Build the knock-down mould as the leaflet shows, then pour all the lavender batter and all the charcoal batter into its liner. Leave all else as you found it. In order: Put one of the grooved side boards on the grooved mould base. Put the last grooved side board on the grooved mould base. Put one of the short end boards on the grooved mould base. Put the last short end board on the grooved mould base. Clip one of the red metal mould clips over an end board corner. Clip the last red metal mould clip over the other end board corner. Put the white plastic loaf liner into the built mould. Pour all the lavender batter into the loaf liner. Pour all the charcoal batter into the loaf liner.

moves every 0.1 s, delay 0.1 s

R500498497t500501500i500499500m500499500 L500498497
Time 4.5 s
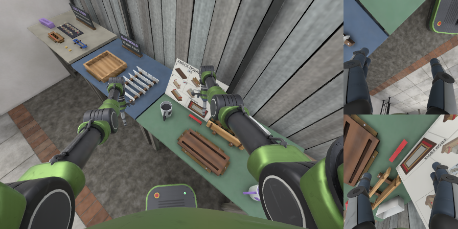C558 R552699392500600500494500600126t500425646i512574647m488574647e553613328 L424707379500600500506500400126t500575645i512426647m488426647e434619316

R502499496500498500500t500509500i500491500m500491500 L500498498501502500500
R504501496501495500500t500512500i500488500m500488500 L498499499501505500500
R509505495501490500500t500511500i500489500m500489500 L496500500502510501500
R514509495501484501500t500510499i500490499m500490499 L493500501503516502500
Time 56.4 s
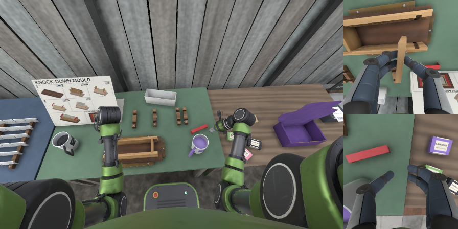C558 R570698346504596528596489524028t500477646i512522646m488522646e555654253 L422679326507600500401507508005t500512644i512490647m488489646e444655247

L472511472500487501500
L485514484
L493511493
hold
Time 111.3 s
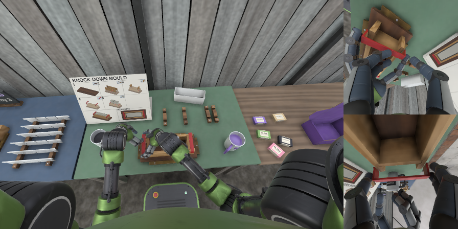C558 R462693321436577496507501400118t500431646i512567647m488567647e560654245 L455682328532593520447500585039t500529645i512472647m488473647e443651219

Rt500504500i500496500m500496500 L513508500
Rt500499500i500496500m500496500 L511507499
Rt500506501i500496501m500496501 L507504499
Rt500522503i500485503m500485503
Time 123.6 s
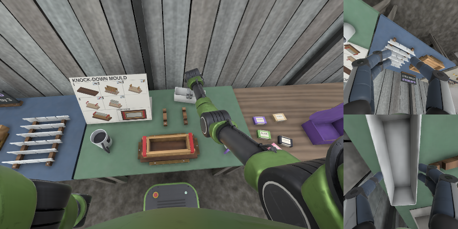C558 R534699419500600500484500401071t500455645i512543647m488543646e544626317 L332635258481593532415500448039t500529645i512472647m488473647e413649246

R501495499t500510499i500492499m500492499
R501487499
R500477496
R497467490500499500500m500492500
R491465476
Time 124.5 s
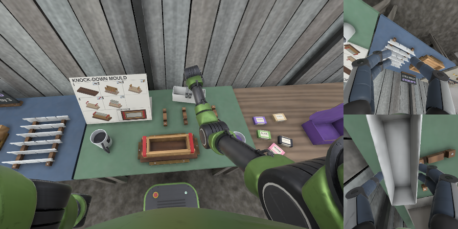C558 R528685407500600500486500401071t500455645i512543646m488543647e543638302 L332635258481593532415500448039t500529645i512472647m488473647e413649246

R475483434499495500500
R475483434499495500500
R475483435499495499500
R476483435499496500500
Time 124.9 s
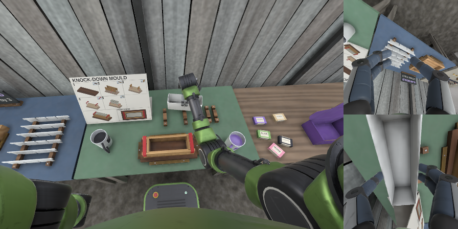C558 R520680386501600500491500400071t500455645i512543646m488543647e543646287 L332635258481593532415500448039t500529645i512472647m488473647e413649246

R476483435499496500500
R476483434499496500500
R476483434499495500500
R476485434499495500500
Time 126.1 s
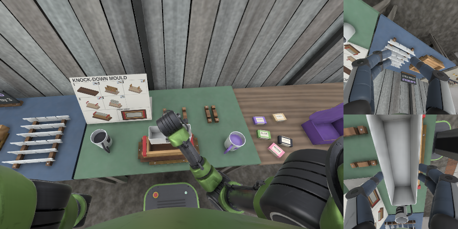C558 R497669328501600500505499400071t500455645i512543646m488543647e550654256 L332635259481593532415500448039t500529645i512472647m488473647e413649246

R498511492
hold
hold
hold
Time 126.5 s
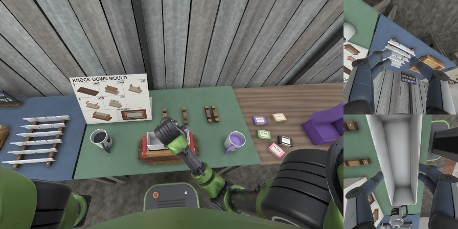C558 R495673323500600499506499400071t500455645i512543646m488543647e553655252 L332635259481593532415500448039t500529645i512472647m488473647e413649246

hold
R502504500500500501500
R503508500
R503512500500499501500
R502512499
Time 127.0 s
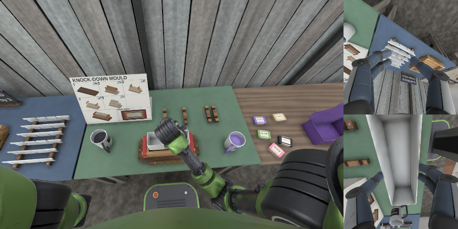C558 R496675324500600499507499400071t500455645i512543646m488543647e554655252 L332635259481593532415500448039t500529645i512472647m488473647e413649246

R501516499
R501521499
R501525499
R501527499
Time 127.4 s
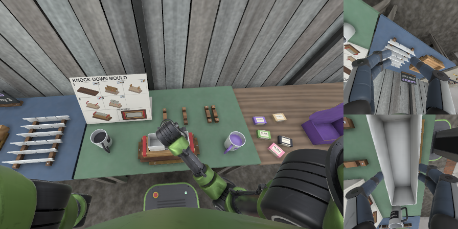C558 R496680324499600499507499400071t500455645i512543646m488543647e555655250 L332635259481593532415500448039t500529645i512472647m488473647e413649246

R501527499
R502526499
R502521499
R502516499
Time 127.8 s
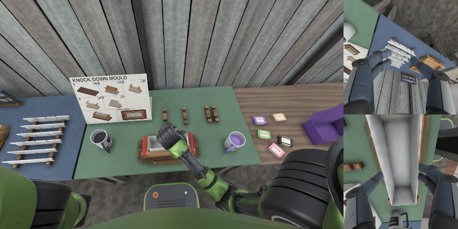C558 R496689324500600499507499400071t500455645i512543646m488543647e557654248 L332635259481593532415500448039t500529645i512472647m488473647e413649246

R501509499
hold
hold
hold
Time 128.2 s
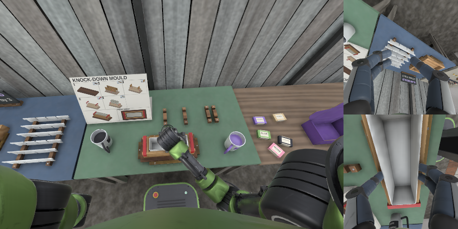C558 R496693324499600499507499400071t500455645i512543646m488543647e558654248 L332635259481593532415500448039t500529645i512472647m488473647e413649246

Rt500507500i500494500m500494500
Rt500502500i500498500m500498500
Rt500499500i500501500m500501500
Rt500498500i500502500m500502500
R501498499t500497500i500504500m500504500
Rt500496500i500504500m500504500
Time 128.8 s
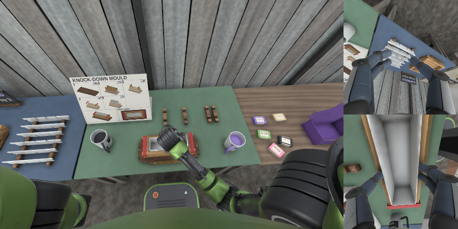C558 R496693324499600499507499400075t500453645i512545647m488545647e558654248 L332635259481593532415500448039t500529645i512472647m488473647e413649246

Rt500492500i500508500m500508500
hold
hold
hold
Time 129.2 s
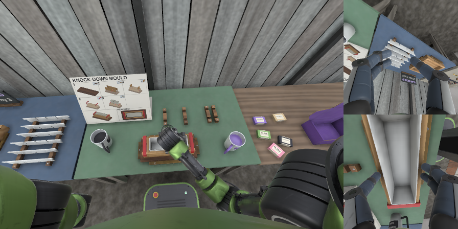C558 R496693323499600499507499400089t500446645i512552647m488552647e558654248 L332635259481593532415500448039t500529645i512472647m488473647e413649246

R501491499t500494500i500506500m500507500
R503483500500501499500t500486500i500514500m500515500
R513479504499503495500t500484500i500516500m500517500
R525481509497506489500i500513500
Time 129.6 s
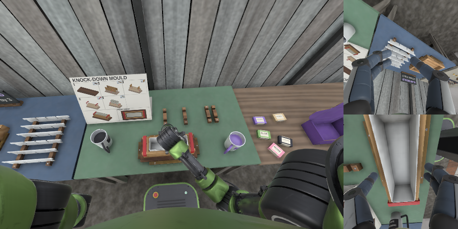C558 R496690324500600499507499400107t500437646i512561647m488562647e558654248 L332635259481593532415500448039t500529645i512472647m488473647e413649246

R536487513495509483500t500494500
R542493515494511480500
R544497515493512478500
R545499515493512478500
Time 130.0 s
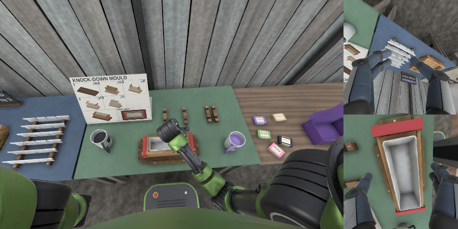C558 R507686328517598493497493400126t500428645i512571647m488571647e554655252 L332635259481593532415500448039t500529645i512472647m488473647e413649246

R546499516493512477500
R546499516493512477500
R546500516494511477500
R546501515494511478500
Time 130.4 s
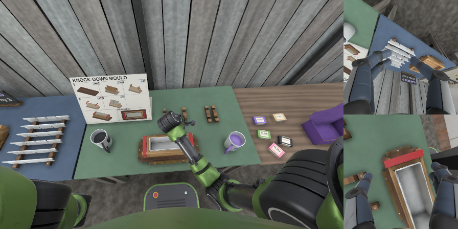C558 R522685332539590481481488403126t500428646i512571647m488571647e549654258 L332635259481593532415500448039t500529645i512472647m488473647e413649246

R546503515494511478500
R547505515494512478500
R547506515494512477500
R547508515494511477500
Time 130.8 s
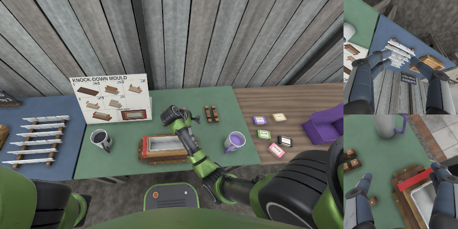C558 R537686337556577469465487407126t500428646i512571647m488571647e546653265 L332635259481593532415500448039t500529645i512472647m488473647e413649246

R547509515494511477500
R547511514494511478500
R548511514494511478500
R549511513494511478500
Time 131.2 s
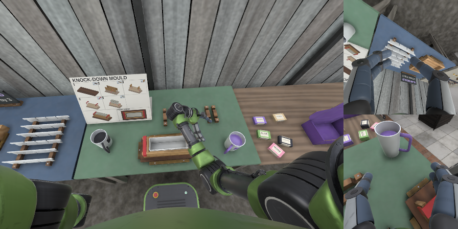C558 R553689342568558455451491413126t500428646i512571647m488571647e544651272 L332635258481593532415500448039t500529645i512472647m488473647e413649246

R550511511495510479500
R549512506495509481500
R542512499497506486500
R533510492
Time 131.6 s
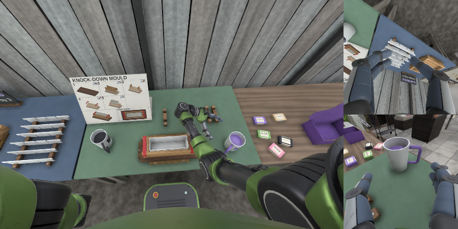C558 R568692345573539444440498420126t500428646i512571647m488571647e544649282 L332635258481593532415500448039t500529645i512472647m488473647e413649246

R520507492
R510503494500500499500
R504501497
hold
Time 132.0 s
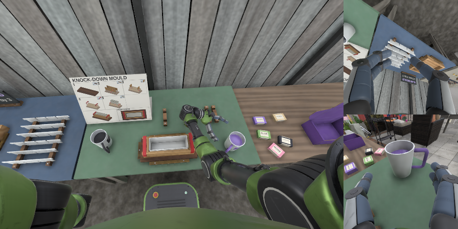C558 R575694343574535442438500421126t500428646i512571647m488571647e545649282 L332635258481593532415500448039t500529645i512472647m488473647e413649246

hold
hold
hold
R506503495t500504500i500496500m500496500
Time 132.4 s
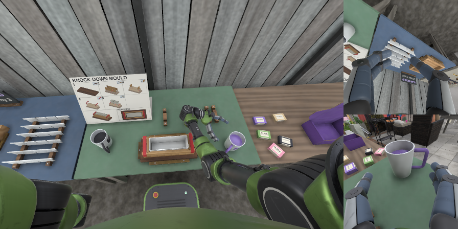C558 R575695343574534442438500421126t500428646i512571647m488571647e546649282 L332635258481593532415500448039t500529645i512472647m488473647e413649246

R511506491t500505500
R519510485i500496500m500496500
R525513481t500504500i500496500m500496500
R530514477t500505500i500496500m500496500
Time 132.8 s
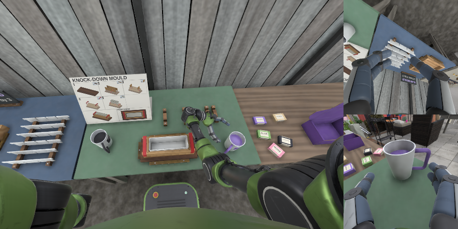C558 R578697340574534442438500421117t500433646i512566647m488566647e547650280 L332635258481593532415500448039t500529645i512472647m488473647e413649246

R532515475i500496500m500496500
R530513476t500504500i500496500m500496500
R527512479t500504500i500496500m500496500
R522509483t500504500i500496500m500496500
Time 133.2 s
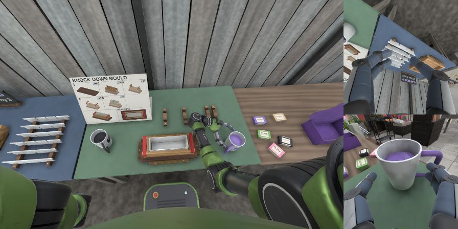C558 R589702332574535442438500421105t500438646i512561647m488561647e551652270 L332635258481593532415500448039t500529645i512472647m488473647e413649246

R517507487t500504500i500496500m500496500
R511504491t500504500i500496500m500496500
Rt500504500i500496500m500496500
R502501498t500504500i500496500m500496500
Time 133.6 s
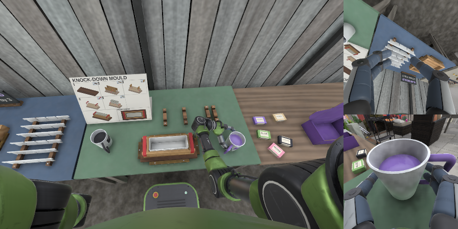C558 R593704328574534442438500421097t500443646i512557647m488557647e552653267 L332635259481593532415500448039t500529645i512472647m488473647e413649246

Rt500504500i500496500m500496500
Rt500504500i500496500m500496500
Rt500504500i500496500m500496500
Rt500504500i500496500m500496500
Rt500504500i500496500m500496500
Rt500504500i500496500m500496500
Rt500505500i500496500m500496500
